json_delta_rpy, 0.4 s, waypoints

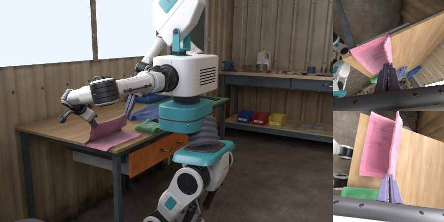R 394 8 906, 23 25 -94, 97 0 24, 3. L 394 257 909, 25 -74 -62, 93 0 37, 3. Base. Camera -670 1351 1303, 51 -83 -22, -85 -52 0

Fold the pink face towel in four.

{"right": {"position": {"x": -31.1, "y": -1.7, "z": -24.5}, "rotation": {"roll": -0.1, "pitch": -3.5, "yaw": 0.2}, "grip": 0.04}, "left": {"position": {"x": -33.3, "y": 0.1, "z": -27.1}, "rotation": {"roll": 0.1, "pitch": -6.7, "yaw": 0.0}, "grip": 0.04}}
